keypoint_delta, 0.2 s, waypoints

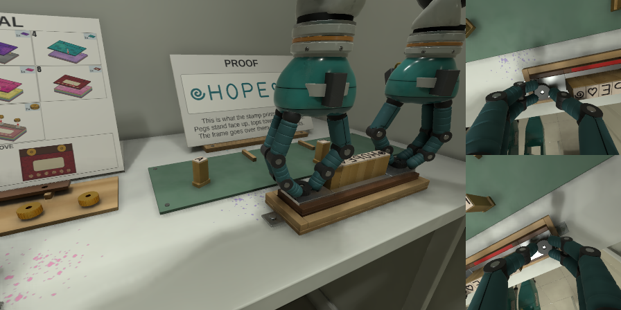R 267 142 340, 0 100 1, 100 0 0, 15, tips 0 -17 145, 12 15 146, -12 15 146. L 91 142 259, 0 100 -1, 98 0 17, 15, tips 0 17 145, 12 -16 146, -12 -15 146. Base. Camera 990, 0 38 92, 100 0 0

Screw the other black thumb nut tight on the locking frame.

R501500500518500510483500490t500504498i500498499m500497499 L500500499485500491515500511t500496498i500502499m500502499
